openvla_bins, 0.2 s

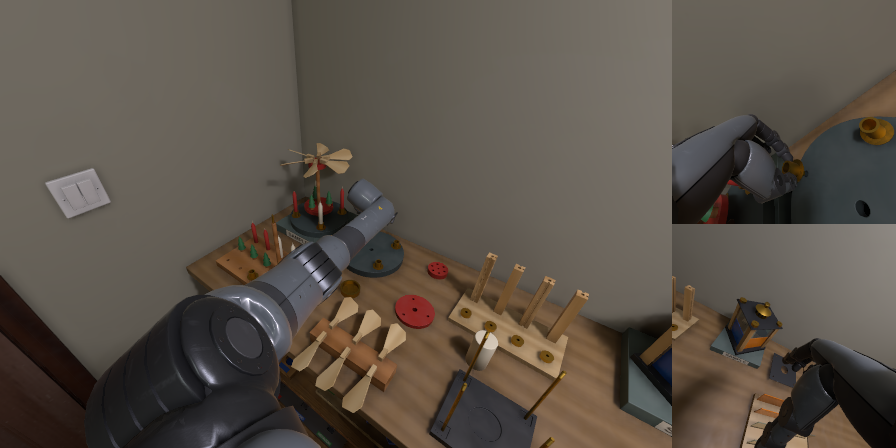R 554 261 189, 0 81 59, 81 -35 48, 96, tips 17 -13 122, 29 106 123, 6 107 125, -18 107 121. L 97 -1 998, -18 67 72, -42 61 -67, 5, tips 17 -31 124, 25 -61 124, 6 -44 65, -13 -42 58. Base. Head 54 36. Camera 1471, 0 -81 -59

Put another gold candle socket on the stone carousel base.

128 128 128 128 128 128 255 128 128 128 128 128 128 128 128 128 128 128 128 129 130 128 126 127 129 0 128 128 128 128 128 128 128 128 128 128 128 128 128 128 128 128 128
